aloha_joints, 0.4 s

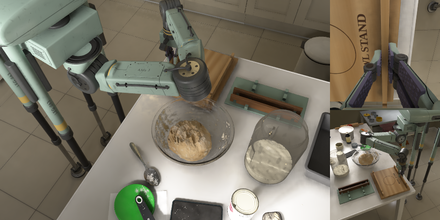R joints -10 102 -85 131 103 -86 43, 306 348 52, 0 0 -100, -99 -15 0, 9. Torso joints 599. Base. Camera 854 -354 912, -39 44 -81, 80 60 -6
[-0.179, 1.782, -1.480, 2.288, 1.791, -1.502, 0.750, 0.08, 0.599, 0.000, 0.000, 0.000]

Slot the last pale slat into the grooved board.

[-0.179, 1.781, -1.480, 2.288, 1.791, -1.502, 0.750, 0.20, 0.599, 0.000, 0.000, 0.000]
